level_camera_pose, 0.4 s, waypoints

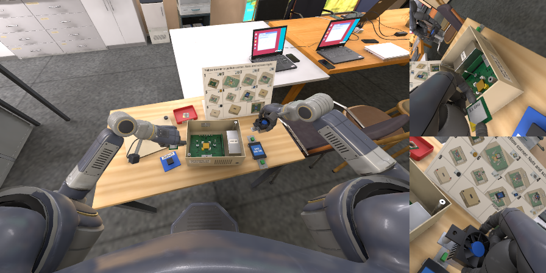R 276 501 393, 0 100 0, -28 0 96, 33, tips 16 14 125, 16 79 125, 6 46 63, -10 43 56, -22 42 50. L -136 531 292, -1 98 22, -100 0 -6, 20, tips 17 -22 107, 17 -70 107, 6 -45 64, -10 -42 57, -22 -41 52. Base. Head -2 57. Camera 673, 0 84 54, 100 0 0
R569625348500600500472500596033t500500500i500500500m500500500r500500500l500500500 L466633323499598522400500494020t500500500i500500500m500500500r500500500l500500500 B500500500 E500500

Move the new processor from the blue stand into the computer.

R569625348500600500472500596018t503530493i502470492l501500500 L478633328489598519413500450005t500498498i500504499r500501501
